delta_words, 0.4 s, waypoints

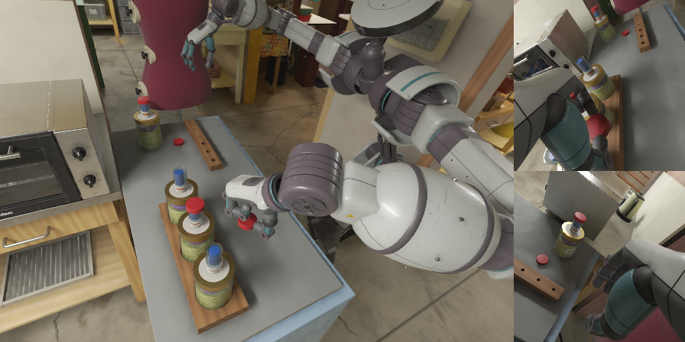R -191 416 1144, -1 100 1, -86 0 -51, 47, tips 22 24 153, 34 91 155, 9 92 155. L 30 470 375, 0 100 0, 78 0 -63, 21, tips 24 -30 133, 26 -87 135, 9 -55 81. Camera 673, 7 64 76, 99 -11 0

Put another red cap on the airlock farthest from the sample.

R right 0 tipaway 0 open 1t500500500i500500500 L left 47 up 34 near 58 ccw 1 close 4t500499500i501504499m500500500
